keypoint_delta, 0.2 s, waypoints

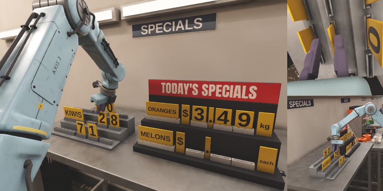R -201 223 719, -37 91 18, 45 1 89, 22. Base. Camera 357, -1 22 98, 100 3 0

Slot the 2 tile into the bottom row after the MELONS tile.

R500519497500500501500500501 B500500500
